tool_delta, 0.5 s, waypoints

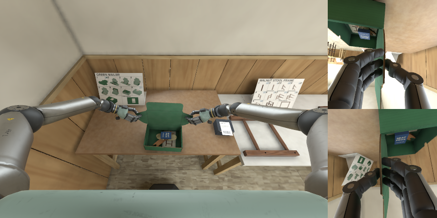R 174 675 447, -81 57 13, -16 -1 -99, 0, tips 0 -10 145, 23 7 146, 0 6 147, -23 5 147. L -181 676 466, 81 58 5, -7 1 100, 0, tips 0 11 144, 23 -6 145, 0 -5 146, -23 -5 146. Base. Head 0 52. Camera 1649, 0 79 62, 100 0 0

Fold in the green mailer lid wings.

R497526504536500525500t500516492i500493497m500491497r500491496 L498476502468500478500t500484492i500504498m500510496r500509496 B500500500 E500499
